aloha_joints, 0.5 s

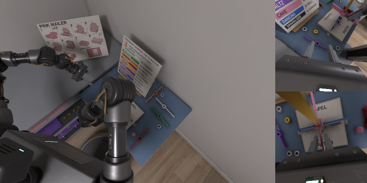R joints 114 -18 -123 129 -69 -13 74, 389 -56 104, 39 -16 -91, -38 -92 0, 22. L joints 97 52 -110 108 -35 21 -113, 521 188 156, 6 -70 -71, -100 -8 0, 44. Torso joints 679. Base. Camera 263 -248 961, 36 14 -92, 40 -91 2
[1.687, 0.908, -1.915, 1.877, -0.603, 0.360, -1.968, 0.40, 1.984, -0.310, -2.144, 2.257, -1.200, -0.220, 1.297, 0.20, 0.679, 0.000, 0.000, 0.000]

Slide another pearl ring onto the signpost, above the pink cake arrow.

[1.632, 0.877, -1.937, 1.930, -0.591, 0.352, -2.070, 0.42, 2.051, -0.318, -2.070, 2.342, -1.211, -0.177, 1.358, 0.20, 0.679, 0.000, 0.000, 0.000]
